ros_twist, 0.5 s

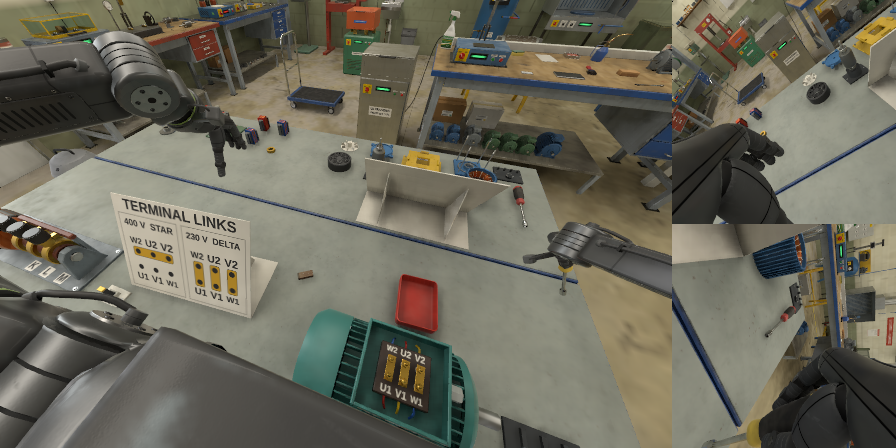R 609 -426 173, 0 -60 -80, 100 1 -1, 21, tips 10 19 104, 14 50 106, 5 56 105, -11 48 103, -23 47 92. L 443 369 405, 0 0 -100, -98 -21 0, 81, tips 13 10 103, 18 -89 104, 3 -90 105, -11 -90 102, -24 -88 86. Base. Camera 126 26 677, 61 21 -77, 33 -94 0

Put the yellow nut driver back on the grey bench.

right_twist: {linear: {x: -0.003, y: -0.002, z: -0.045}, angular: {x: -0.01, y: 0.00, z: -0.02}}
right_gripper: {position: 0.006}
right_thumb: {thumb_x: 0.000, thumb_y: 0.000, thumb_z: 0.000}
right_index: {index_x: 0.000, index_y: 0.000, index_z: 0.000}
right_middle: {middle_x: 0.000, middle_y: 0.000, middle_z: 0.000}
right_ring: {ring_x: 0.000, ring_y: 0.000, ring_z: 0.000}
right_little: {little_x: 0.000, little_y: 0.000, little_z: 0.000}
left_twist: {linear: {x: 0.000, y: 0.000, z: 0.000}, angular: {x: 0.00, y: 0.00, z: 0.00}}
left_gripper: {position: 0.081}
left_thumb: {thumb_x: 0.000, thumb_y: 0.000, thumb_z: 0.000}
left_index: {index_x: 0.000, index_y: 0.000, index_z: 0.000}
left_middle: {middle_x: 0.000, middle_y: 0.000, middle_z: 0.000}
left_ring: {ring_x: 0.000, ring_y: 0.000, ring_z: 0.000}
left_little: {little_x: 0.000, little_y: 0.000, little_z: 0.000}
cmd_vel: {linear: {x: 0.000, y: 0.000}, angular: {z: 0.000}}
